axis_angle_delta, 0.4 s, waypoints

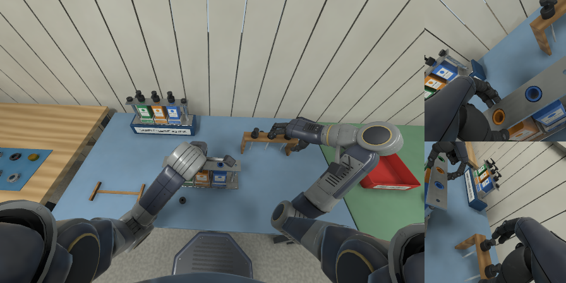R 450 -232 228, 33 11 -94, 51 82 27, 70, tips 15 4 125, 24 89 125, 6 89 125, -10 40 66, -21 39 59. L 393 59 151, 0 2 -100, -100 0 0, 42, tips 15 -17 124, 24 -74 125, 7 -74 125, -11 -43 56, -22 -42 51. Base. Camera 108 3 662, 60 3 -80, 5 -100 0

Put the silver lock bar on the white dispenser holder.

right position: 0.0 0.1 0.0; thumb: 0.0 0.0 0.0; index: 0.0 0.0 0.0; middle: 0.0 0.1 0.0; ring: 0.0 0.0 0.0; little: 0.0 0.0 0.0
left position: 0.0 0.0 -1.0; rotation: -0.83 -0.54 -0.14 1.1; gripper: 2.8; thumb: 0.3 -3.0 -0.8; index: -0.3 1.6 -0.4; middle: 0.0 1.5 -0.5; ring: 0.0 0.0 0.0; little: 0.0 0.0 0.0
base: -0.1 0.0 0.0
